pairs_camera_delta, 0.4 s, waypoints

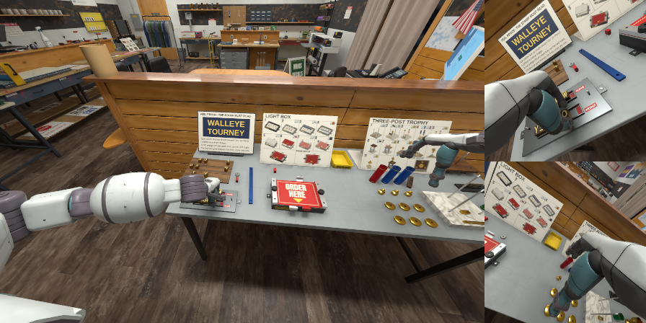R 625 19 570, 0 74 67, 12 -66 74, 119, tips 21 -14 152, 30 130 154, 6 130 155. L -129 180 763, 0 75 67, -10 66 -74, 15, tips 21 -33 153, 23 -83 155, 8 -55 91. Base. Head 7 42. Camera 687, 0 -74 -67

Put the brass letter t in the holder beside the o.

R: position x=+0 y=+0 z=+0 thumb thumb_x=+0 thumb_y=+0 thumb_z=+0 index index_x=+0 index_y=+0 index_z=+0 middle middle_x=+0 middle_y=+0 middle_z=+0 | L: position x=-38 y=-57 z=+16 grip=-1 thumb thumb_x=+0 thumb_y=+0 thumb_z=+0 index index_x=-1 index_y=+0 index_z=+0 middle middle_x=+0 middle_y=+1 middle_z=+1 | base forward=+0 left=+0 turn_left=+0.0
